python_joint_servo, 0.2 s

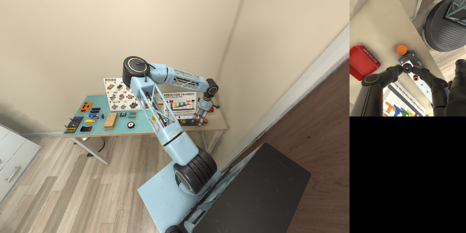R joints -2 64 -81 126 -107 -67 -44, 346 -427 902, 0 -1 -100, -28 96 -1, 20, tips 0 -24 176, 30 119 162, 0 19 177, -30 119 162. Torso joints 488. Base. Camera 0 154 1635, 50 -41 -77, -63 -78 0
arm.servo_j([-0.039, 1.115, -1.405, 2.198, -1.862, -1.175, -0.772])
arm.gripper.move(0.020)
arm.move_thumb(0.000, -0.024, 0.176)
arm.move_index(0.030, 0.119, 0.162)
arm.move_middle(0.000, 0.019, 0.177)
arm.move_ring(-0.030, 0.119, 0.162)
torso.move(0.488)
base.move(0.000, 0.000, 0.000)

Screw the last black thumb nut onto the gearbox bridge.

arm.servo_j([-0.045, 1.155, -1.436, 2.199, -1.841, -1.223, -0.412])
arm.gripper.move(0.005)
arm.move_thumb(0.000, -0.002, 0.167)
arm.move_index(0.030, 0.111, 0.168)
arm.move_middle(0.000, -0.008, 0.165)
arm.move_ring(-0.030, 0.111, 0.168)
torso.move(0.487)
